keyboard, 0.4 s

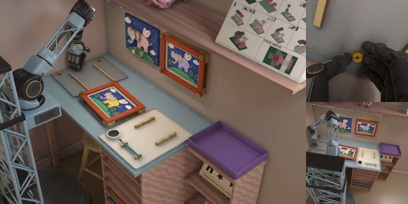R -509 1453 2491, -2 100 2, -50 1 -87, 21, tips 0 -22 175, 30 19 177, 0 22 178, -30 20 177. Base. Camera 1482, 0 58 82, 100 0 0

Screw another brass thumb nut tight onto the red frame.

> d1 r39 s2 x15
